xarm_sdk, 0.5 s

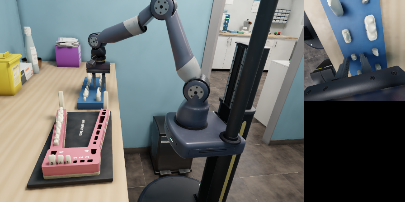R 489 -214 59, 0 0 -100, 100 -2 0, 31. Base. Camera 457 803 453, -22 -88 -42, -98 20 8
arm.set_servo_cartesian([488.7, -214.0, 59.1, 179.9, 0.3, 89.0])
arm.set_gripper_position(239)
base.move(0.0, 0.0, 0.0)

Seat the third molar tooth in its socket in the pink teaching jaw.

arm.set_servo_cartesian([489.0, -214.3, 50.7, 179.9, 0.3, 89.0])
base.move(-0.1, 0.1, 0.0)
